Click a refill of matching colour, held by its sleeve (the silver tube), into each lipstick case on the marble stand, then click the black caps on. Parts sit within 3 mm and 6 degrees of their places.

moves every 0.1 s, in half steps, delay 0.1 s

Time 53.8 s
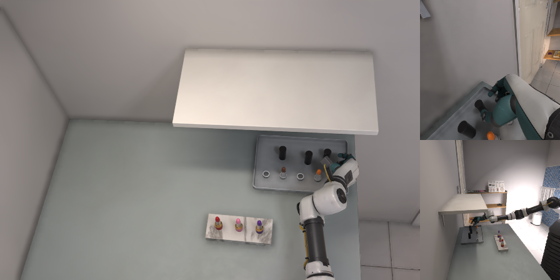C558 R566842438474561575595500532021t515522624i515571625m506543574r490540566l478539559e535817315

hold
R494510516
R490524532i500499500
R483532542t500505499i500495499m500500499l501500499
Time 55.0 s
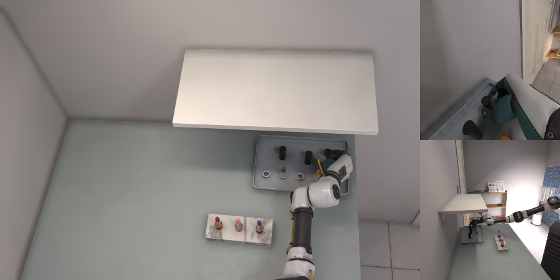C558 R563848446474562575595500532012t515528624i515565626m506543574r490540566l479539559e521816327

Rt500501500i500497499
Rt500505499i501493498m500501499r500500499l500500499
Rt501510497i502489496m501500497r500500497l500500497
Rt501511497
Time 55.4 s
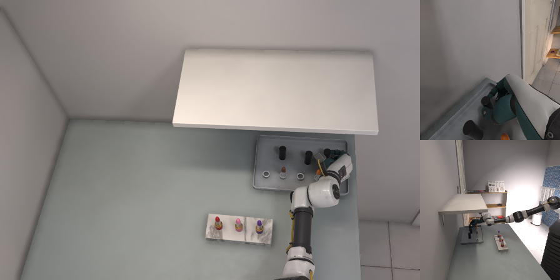C558 R563848446474561575595500532010t515528624i516563625m506544573r490540565l479539558e521816327

Rt501512497i501489497m500500497r500500497
Rm500500497r500500497l501501497
Rm500500497
Rm500500497r500500497
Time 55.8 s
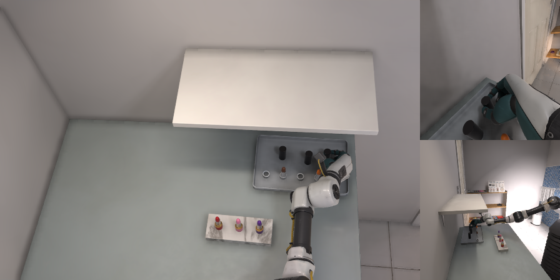C558 R563848446474561575595500532009t515529624i515562625m507543568r491540560l479540554e521816327

Rm500500497r499500497l500500498
hold
Rm500500497r500501498l500500498
hold
R498494494
Rm500501498r499501499l500501499
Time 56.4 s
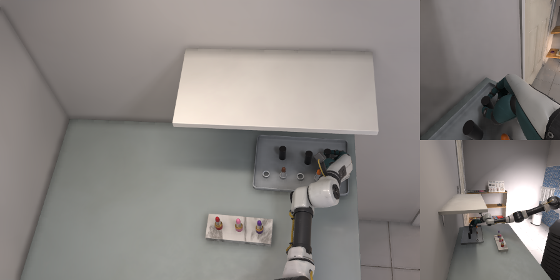C558 R563848446474561575595500532010t515529624i515562625m507544564r491541557l479540552e521816327

hold
hold
R494466492r500501499l500501499
R490440487500502500500
R476424473499504498500
